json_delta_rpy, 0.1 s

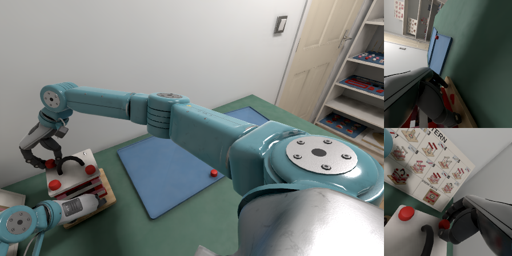R 675 -179 147, -1 0 -100, 70 71 0, 23, tips 15 28 124, 24 66 125, 7 67 125. L 540 -167 23, 46 -22 -86, 40 92 -2, 46, tips 10 -5 123, 13 -89 125, 6 -43 73. Base. Head -59 37. Camera 118 -74 559, 41 -68 -60, -86 -52 0

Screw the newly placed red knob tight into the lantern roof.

{"right": {"rotation": {"roll": 0.1, "pitch": 0.0, "yaw": 4.1}, "grip": 0.21, "thumb": {"thumb_x": 0.0, "thumb_y": 3.3, "thumb_z": -0.3}, "index": {"index_x": 0.1, "index_y": -1.8, "index_z": -0.3}, "middle": {"middle_x": 0.0, "middle_y": -2.4, "middle_z": -0.4}}, "left": {"grip": 0.47}}
